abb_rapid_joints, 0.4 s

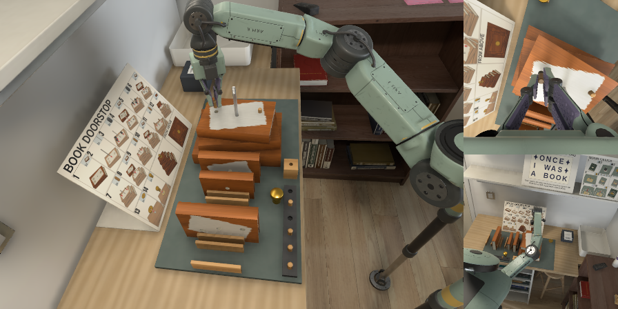R joints 34 115 -85 59 -70 106 76, 832 -14 1046, 1 0 -100, -73 -69 -1, 9. Torso joints 607. Base. Camera 424 522 1570, 37 -53 -76, -88 -47 -10
MoveAbsJ [34.0,115.0,-85.3,59.2,-70.3,105.8,75.6], vmax, fine, tool0;
g_MoveTo 8.7;
Set_torso [606.6];
Set_base [0.0,0.0,0.0];

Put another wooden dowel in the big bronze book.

MoveAbsJ [35.1,113.7,-85.6,62.2,-70.6,104.0,76.9], vmax, fine, tool0;
g_MoveTo 0.0;
